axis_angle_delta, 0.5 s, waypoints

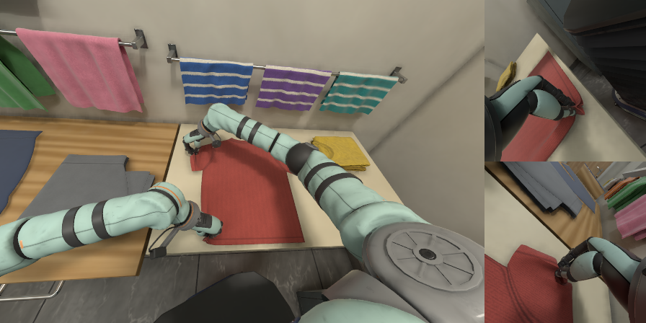R 637 -90 769, 0 2 -100, 44 90 2, 0, tips 13 34 105, 17 45 105, 3 40 106. L 326 -52 761, 2 5 -100, 36 93 6, 0, tips 13 -33 105, 19 -43 106, 4 -41 105. Base. Head -26 39. Camera 196 -38 1263, 53 -34 -78, -42 -90 10

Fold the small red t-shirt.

right position: -1.0 -2.7 4.0; rotation: -1.00 0.08 0.00 1.1; gripper: 0.0; thumb: 0.4 3.3 -1.9; index: 0.0 -1.9 -1.0; middle: 0.2 -1.3 -0.8
left position: -0.5 -1.1 1.6; rotation: 0.93 -0.38 0.00 9.3; thumb: 0.4 -3.4 -1.9; index: -0.4 2.4 -1.3; middle: 0.0 1.0 -0.6
base: 0.0 0.0 0.0
